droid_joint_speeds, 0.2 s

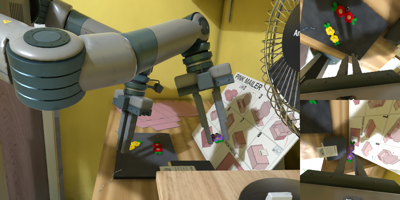R joints 73 18 -70 83 -131 99 -39, 759 -117 168, 34 -16 -93, 94 11 32, 28. L joints 68 18 -84 102 -102 84 134, 502 -35 60, -13 -17 -98, 79 -61 0, 14. Torso joints 749. Base. Camera 677 -667 416, -15 94 -30, 98 17 5

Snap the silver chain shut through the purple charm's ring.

[-0.02, -0.09, 0.08, -0.33, -0.54, -0.17, 0.91, 0.79, -0.02, -0.30, -0.11, -0.29, -0.07, -0.10, 0.03, 0.89, 0.005, 0.000, 0.000, 0.00]
